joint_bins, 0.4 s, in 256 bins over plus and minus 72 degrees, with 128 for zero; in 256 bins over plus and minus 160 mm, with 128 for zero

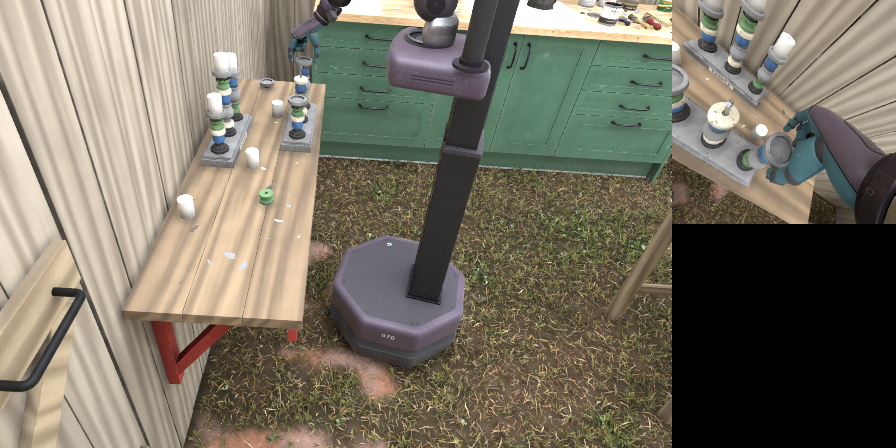R joints -6 59 -49 114 -69 -62 48, 474 -163 1013, 0 -1 -100, 95 31 0, 44, tips 15 7 125, 15 87 126, 6 43 74, -10 40 66, -22 40 59. Torso joints 879. Base. Camera -2 1367 1625, 16 -75 -64, -97 -25 6

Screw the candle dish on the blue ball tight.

136 139 128 94 83 95 90 115 128 128 128 128 128 128 128 128 128 128 128 128 128 128 128 128 128 128 128
